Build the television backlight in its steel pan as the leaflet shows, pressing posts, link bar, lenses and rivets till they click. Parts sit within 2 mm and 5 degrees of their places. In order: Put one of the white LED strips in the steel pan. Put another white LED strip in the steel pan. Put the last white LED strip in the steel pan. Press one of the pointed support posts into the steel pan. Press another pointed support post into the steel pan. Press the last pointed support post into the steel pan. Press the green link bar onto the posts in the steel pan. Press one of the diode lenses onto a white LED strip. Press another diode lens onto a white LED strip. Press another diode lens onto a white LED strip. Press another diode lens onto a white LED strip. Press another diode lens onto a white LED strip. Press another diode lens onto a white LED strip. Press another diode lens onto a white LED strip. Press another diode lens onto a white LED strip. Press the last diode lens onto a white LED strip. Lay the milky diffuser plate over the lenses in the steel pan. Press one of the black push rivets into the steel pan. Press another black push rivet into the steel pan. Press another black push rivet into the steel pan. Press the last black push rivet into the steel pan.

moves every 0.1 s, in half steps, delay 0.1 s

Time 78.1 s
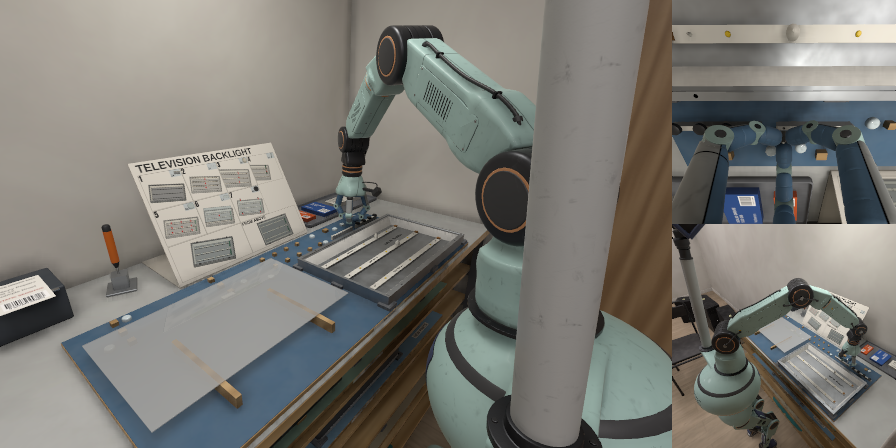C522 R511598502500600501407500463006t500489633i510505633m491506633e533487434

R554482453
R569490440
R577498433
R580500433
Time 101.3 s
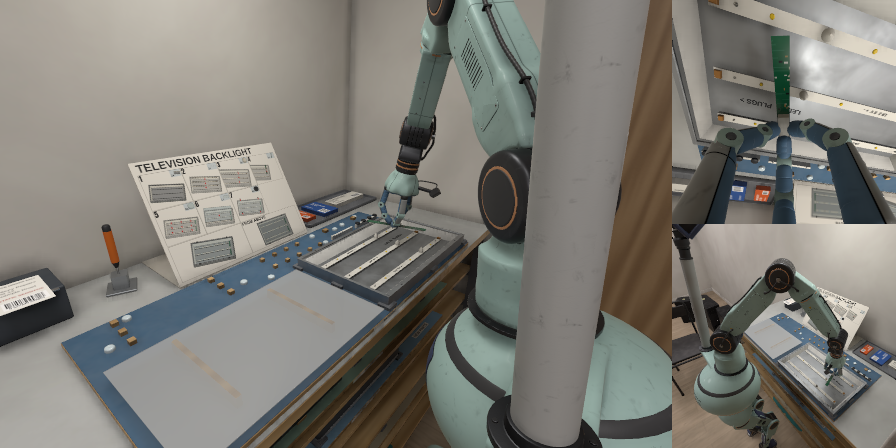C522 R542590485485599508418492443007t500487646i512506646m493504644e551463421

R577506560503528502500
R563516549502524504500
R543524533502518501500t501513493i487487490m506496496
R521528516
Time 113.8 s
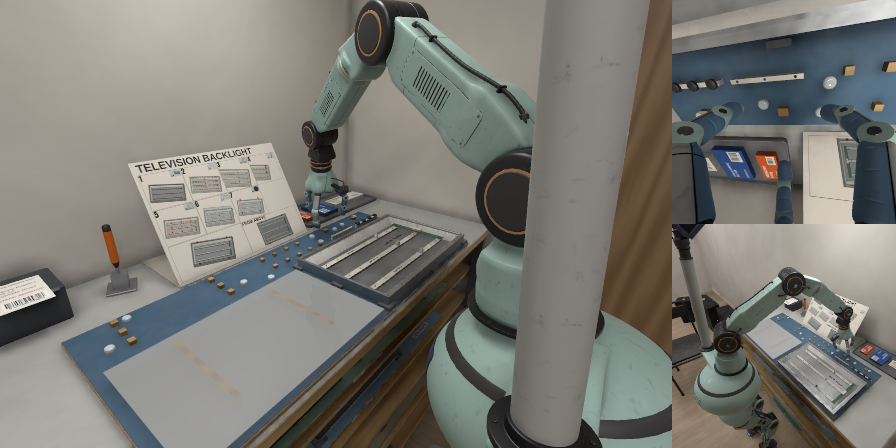C522 R489591498502598520403507475092t500441647i545526647m456525646e523480424

R499500494498506503500t500508500i490494494m510494492
R501500493498506503500t500509500i490494490m512493487
R501500493497506500500t500509499i489494488m510494490
R499500494497504500500t500512494i490494492m509494494
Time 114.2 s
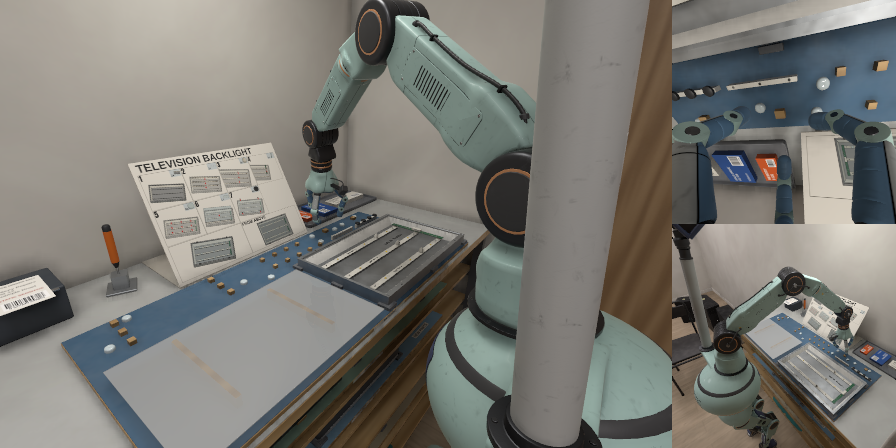C522 R489591496502598518402506480060t500453646i531517637m472516635e523479423

R499500494499506502500t500512490i490495495m509495498
R501500493499506502500t500513488i491495498m505497499
R499500492497506500500t500511491i495497499m505497499
R499500492497506500500t500509496i495497500m505497500
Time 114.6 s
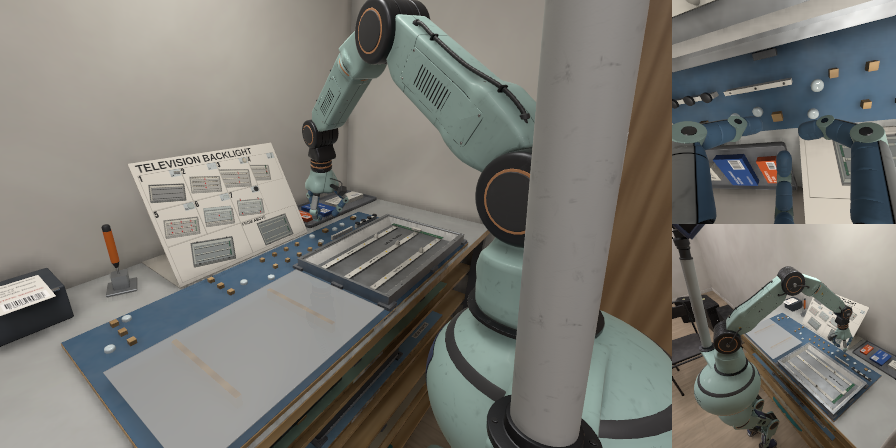C522 R489591495502599517401504484038t500467635i521512633m479512633e523479423

R499500492496506502500t500506499i496498500
R501500493498508503500t500505500
R501500493499508502500t500504500i498499500
R499500492497506500500t500503499m501499499
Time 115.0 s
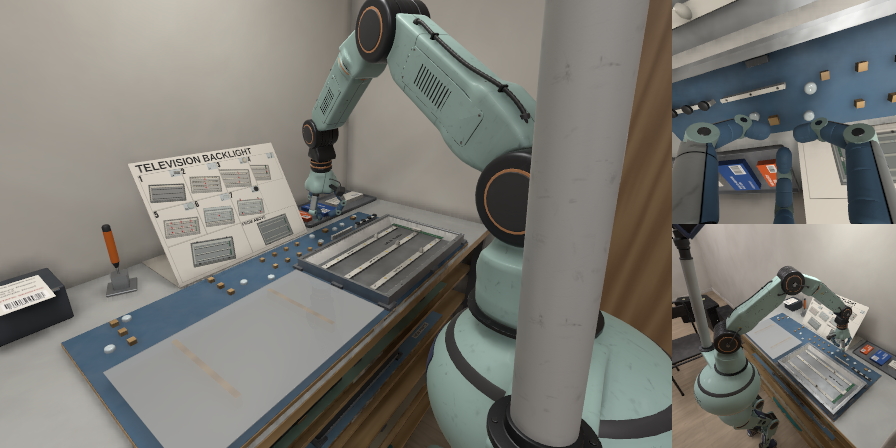C522 R489591493501599515401503489026t500476633i517510633m484509633e523479423

R499500492496506502500t500505498i495497497m505497497
R501500493496506502500t500504500i500499500m499500500
R501500493497508500500t500504498i495497497m505497497
R501500493499508502500t500501501i502501501m498502501
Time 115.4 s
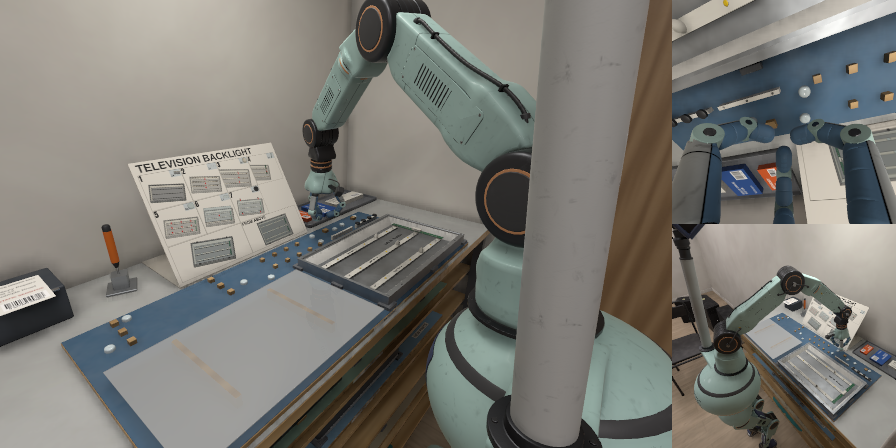C522 R489591491501599512400502494019t500481632i514508632m486508631e523478423

R499500492499506502500
R499500492497506500500m497502502
R499500492497506500500
R501500493496506502500
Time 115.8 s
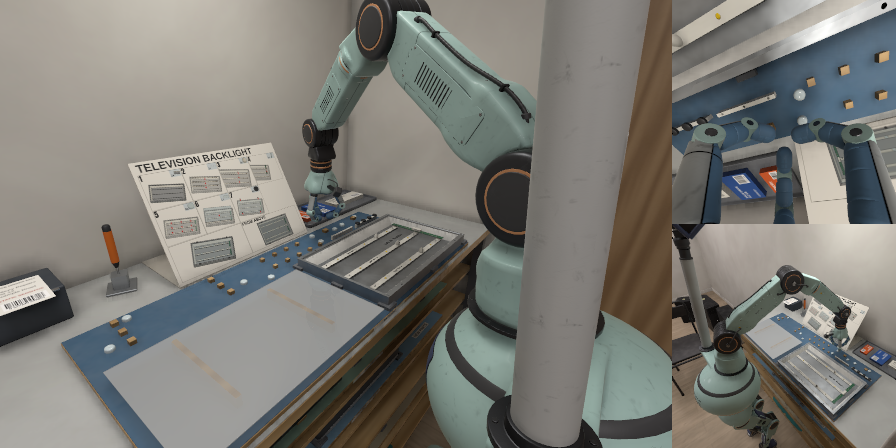C522 R489591489501599511400501499021t500481633i516509632m485509632e523478422

R501500493496508502500
R501500493497508500500
R499500492497506500500
R499500492497506500500
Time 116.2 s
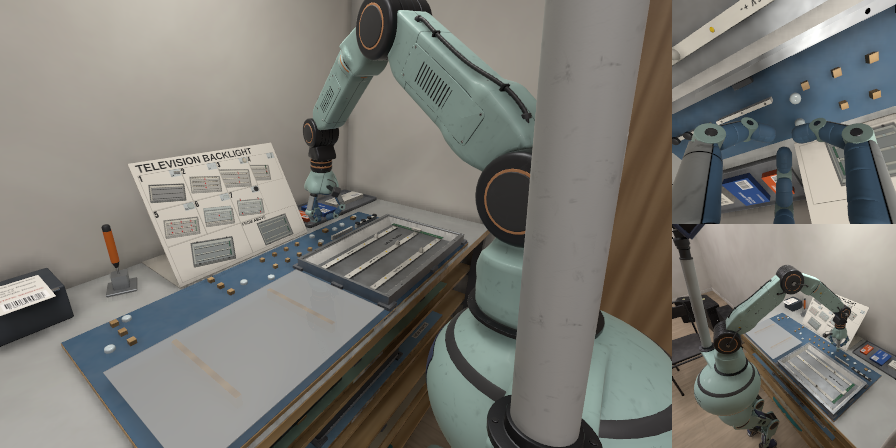C522 R489591488501600508400500505021t500481633i516509632m484509633e523477422

R499500492497506500500
R499500492497508500500
R501500493497508500500
R501500493497506500500
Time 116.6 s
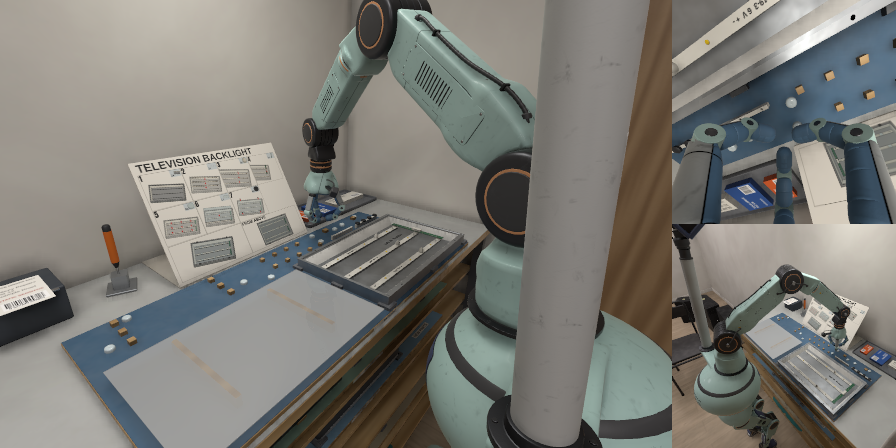C522 R489591486501600506401500510021t500481633i516509632m484509633e523477422

R501500493497506500500
R500502490496508502500
R499514484496514502500
R500528480494518501500
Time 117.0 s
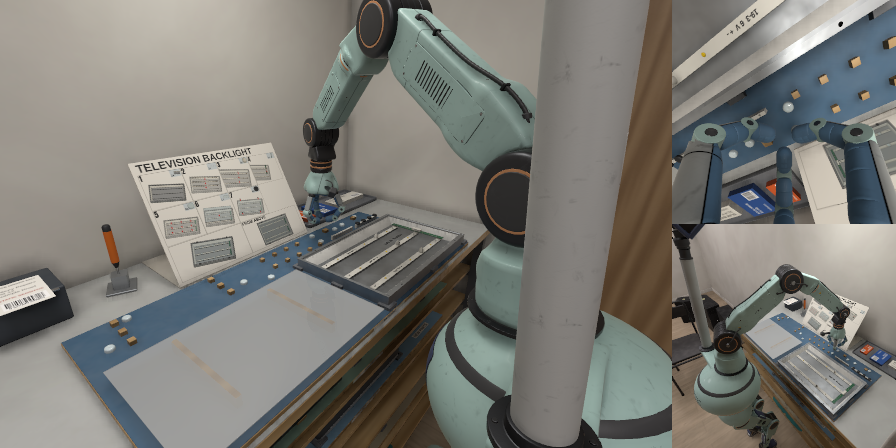C522 R489592484500600504401499516021t500481633i516509632m484509633e523477422

R499532484494512501500
R499528494
R500516500
hold
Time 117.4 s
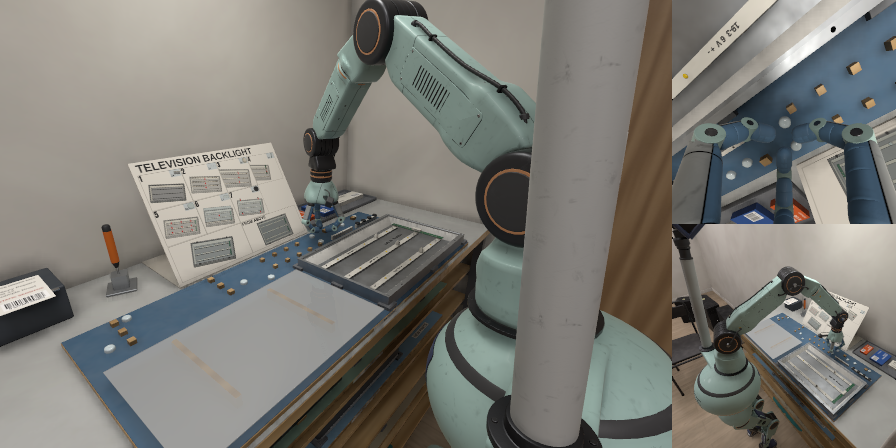C522 R489598481500600501403500523021t500481633i516509632m484509633e522479423

hold
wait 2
R500508500
R500516500
R498522499
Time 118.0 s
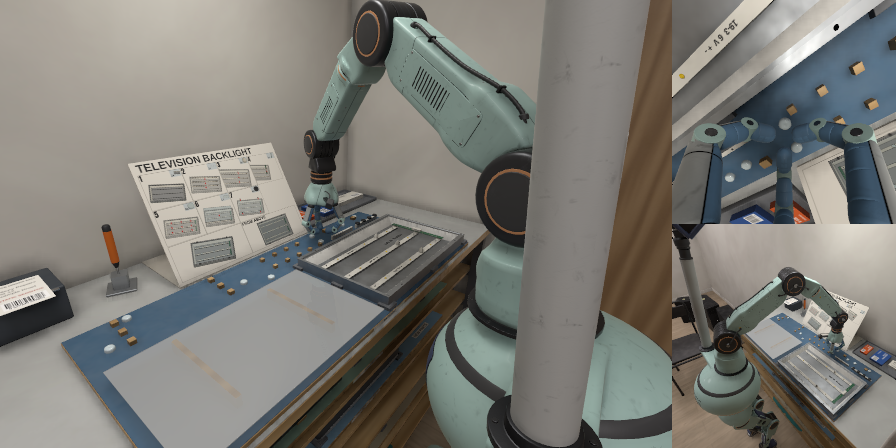C522 R489599481500600501403500523021t500481633i516509632m484509633e522480423

R497522500
R499522502
R500520500
R500518500
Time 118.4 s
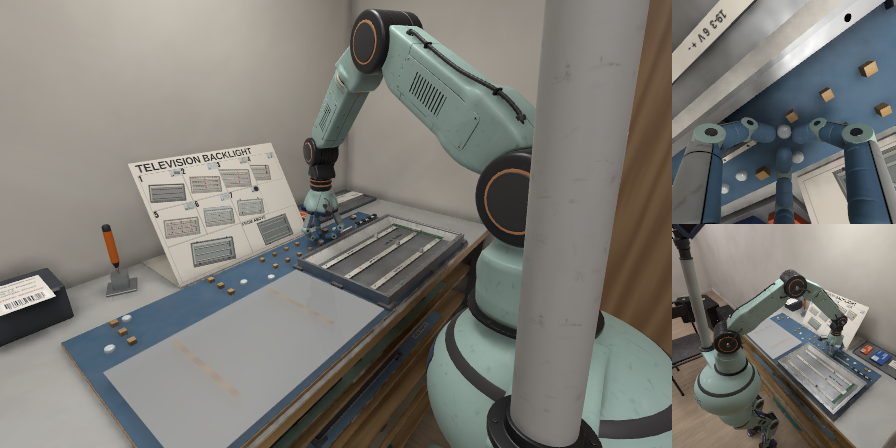C522 R488604481500600501403500523021t500481633i516509632m484509633e521483425

R500516500
R500512500
hold
hold
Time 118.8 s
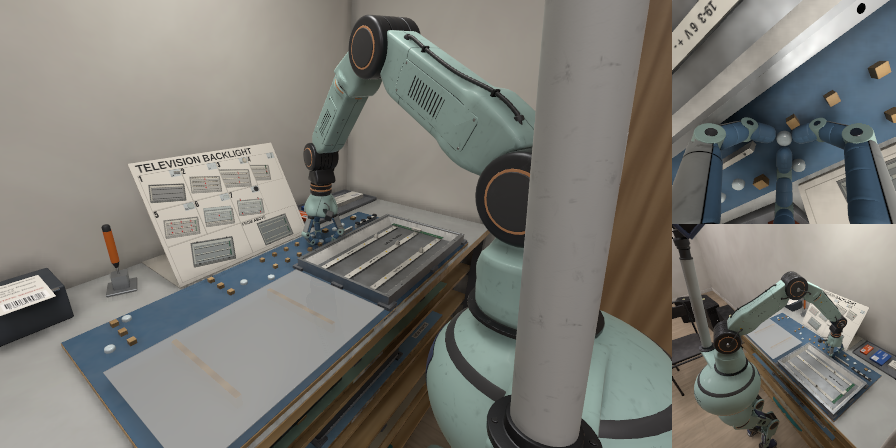C522 R488607481500600501403500523021t500481633i516509632m484509632e520485426

Rt500506500i496498500m504497500
hold
Rm504497500
Rt500501499m502499499
Rt500502498i496498497m504498497
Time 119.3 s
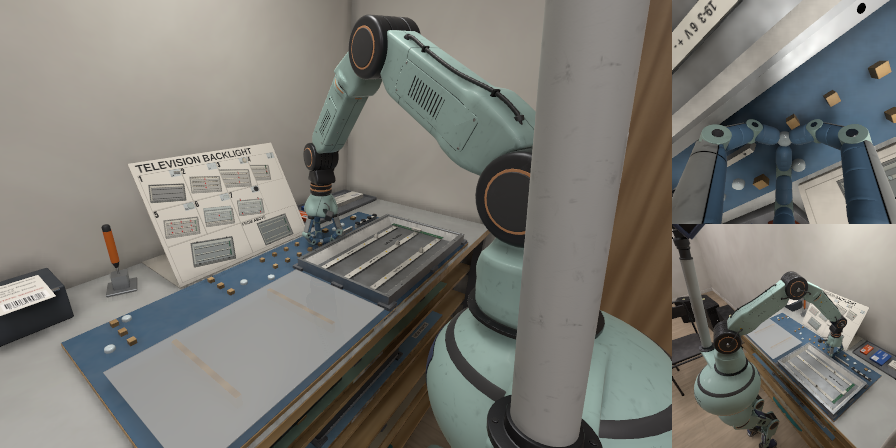C522 R488607481500600501403500523013t500486633i513507632m487507633e520485426

hold
Rt500503499i496498498m504498498
Rt500503499i496498498m504498498
Rt500503498i495497497m505497497
R500500500t500504498m506497497
R500498500t500504497i494496496m506496496
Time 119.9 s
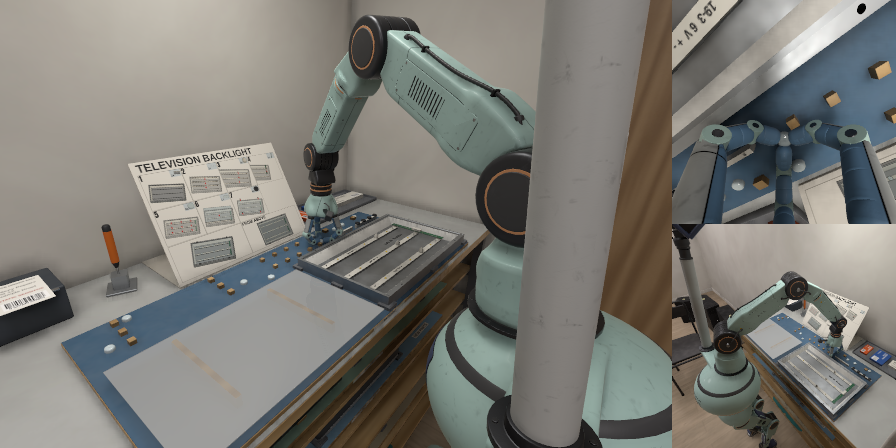C522 R488607481500600501403500523011t500487632i512507632m488507632e520485426

R500492500t500505497i493496495m507496495
R500484500
R503472500t500506496i492495494m508496494
R507464501
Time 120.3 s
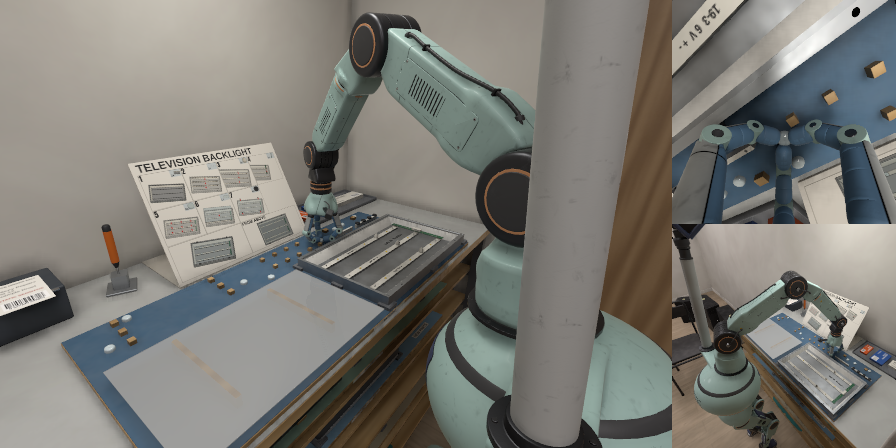C522 R488605481500600501403499523011t500487632i512507632m488506632e521484425

R528462509
R555466520
R580480527
R594494529
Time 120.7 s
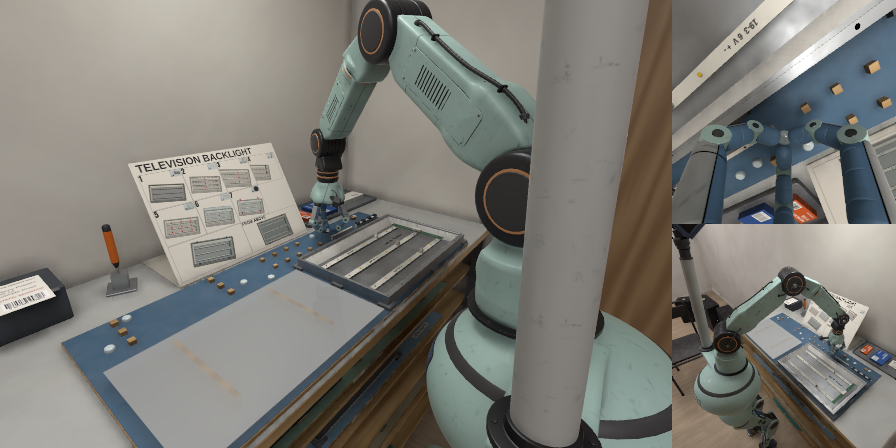C522 R497597484499600501403499523011t500487632i512507632m488506632e528477425

R598500530
R597502532
R598500533
R598500530
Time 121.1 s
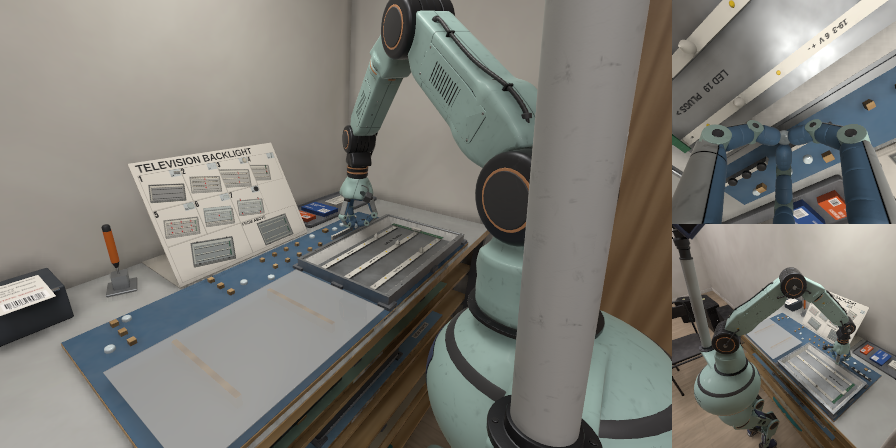C522 R516597490499600501403499523011t500487632i512507632m488506632e536476428

R586502526
R573502524
R546508516
R524514508
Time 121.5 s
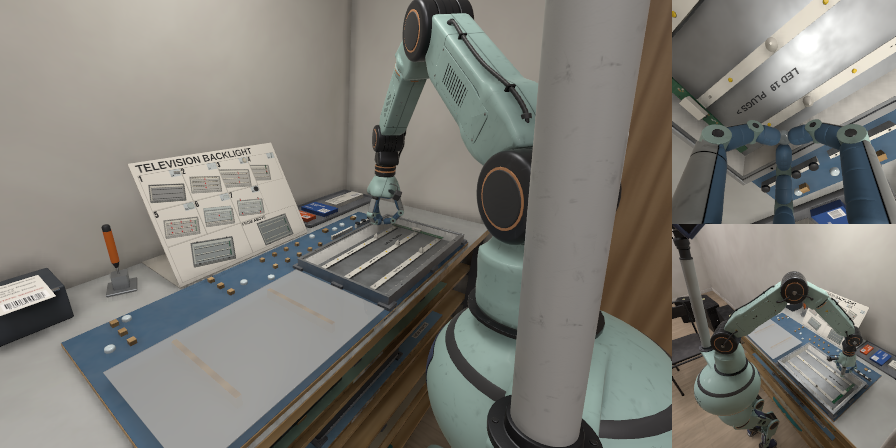C522 R535597496500600501403499523011t500487632i512507632m488506632e545477431

R508512503
hold
hold
R501500498
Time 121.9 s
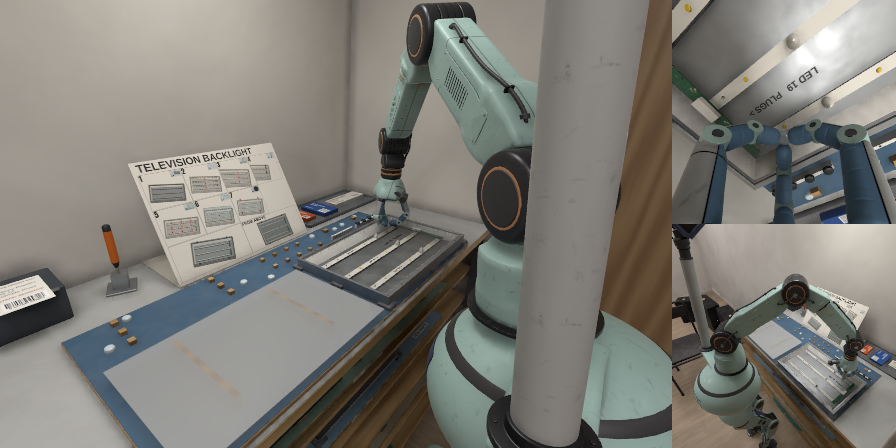C522 R538599497500600501403500523011t500487632i512507632m488507632e546478433

hold
R500500500
hold
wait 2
R500508500
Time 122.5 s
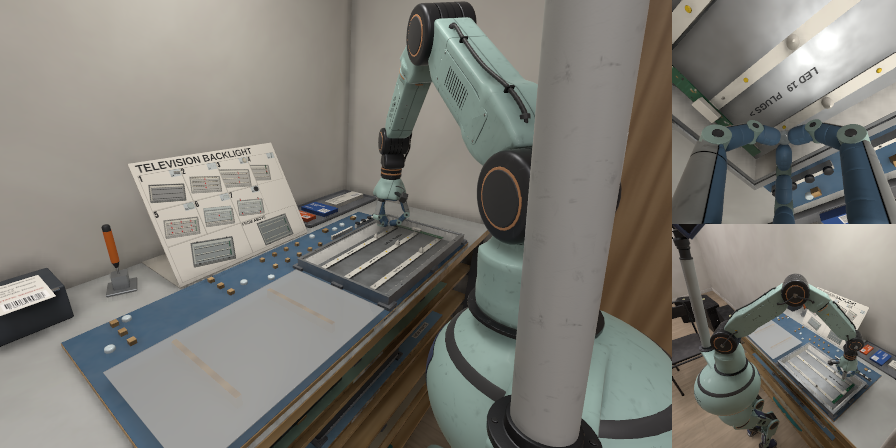C522 R538599497500600501403500523011t500487632i512506632m488507632e546478433

R502516501
R502518501
R502516501
R500514500
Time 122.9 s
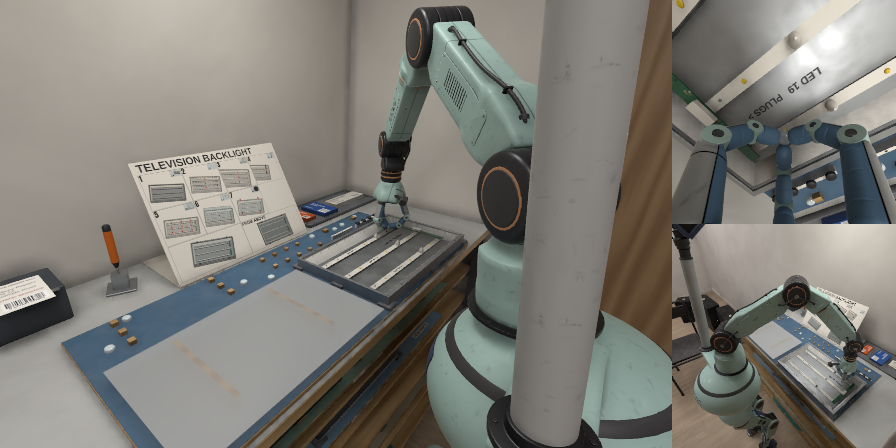C522 R538602498500600501403500523011t500487632i512506632m488507632e546480434

R500512500
R500512500
R500514500
R500516500
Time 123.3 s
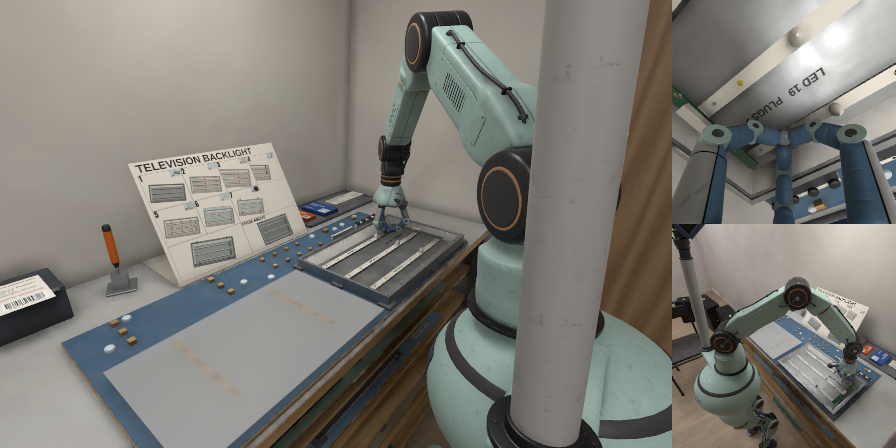C522 R538604498500600501403500523011t500487632i512507632m488507632e546482435

R500520500
hold
hold
R500510500
R500504500
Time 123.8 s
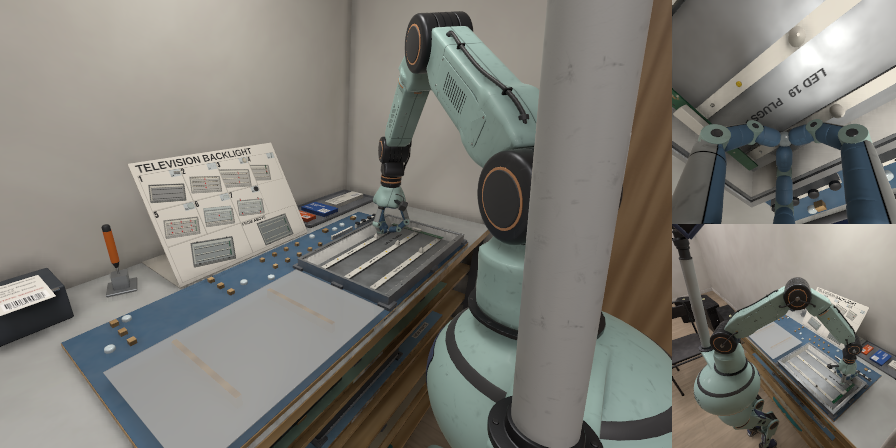C522 R538605498500600501403500523012t500487630i513507631m488507630e546482435

R500498500
R500494500
R500494500
hold
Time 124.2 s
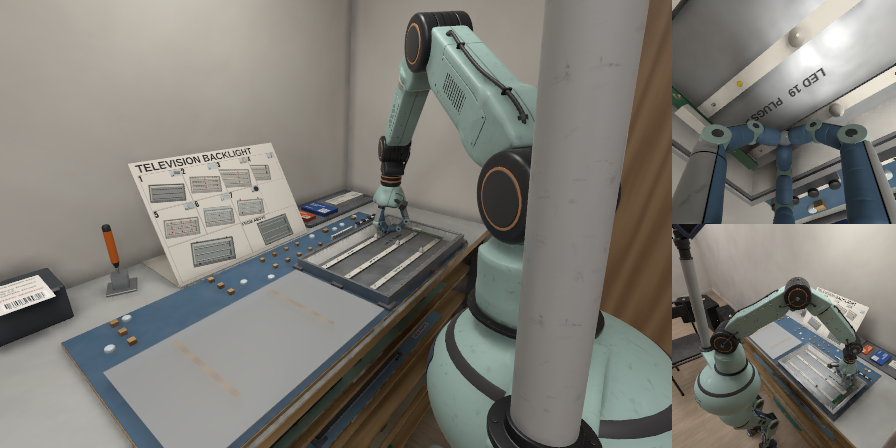C522 R538604498500600501403500523011t500487632i512507632m488507632e546481435

hold
R500498500t500503498i495498497m504497497
R500500500t500500499i500500499m500500499
Rt500498500i502501500m498501500
R500498500t500496500i504502500m496502500
R500484500m497502500
R496472502500496500500t500497500i502501500m498501500
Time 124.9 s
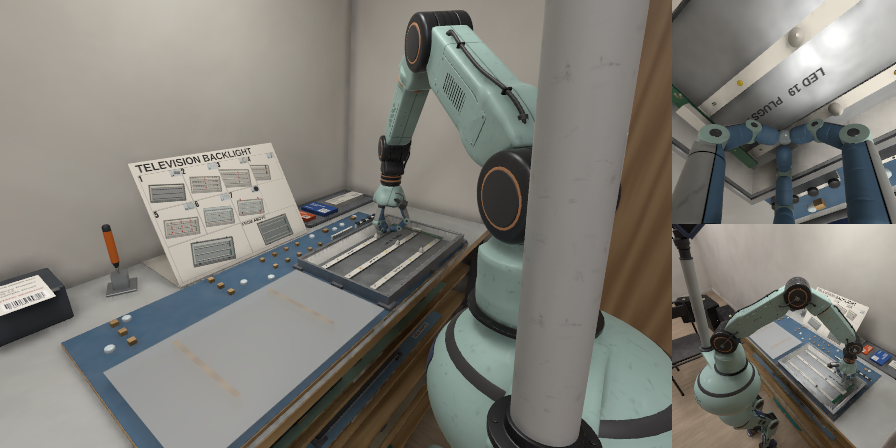C522 R538604498500600501403500523016t500485632i515508632m486508632e546481435

R475468513500486500500t500498501m499501501
R448470525500474500500i500501500m499501501
R426482536500464500500t500499501
R413496544500456500500
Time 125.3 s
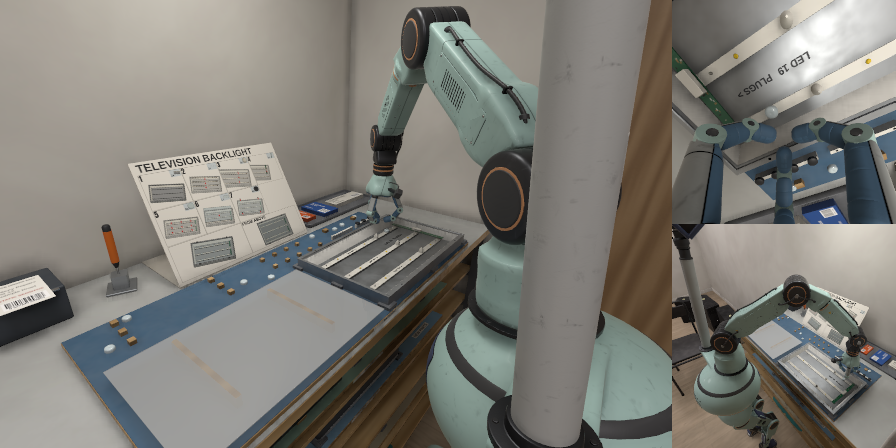C522 R531597501500600501400500509020t500482633i516509632m485509632e544480433

R406502546500452500500
R407502545500452500500
R419508539502460501500
R437514532502468501500
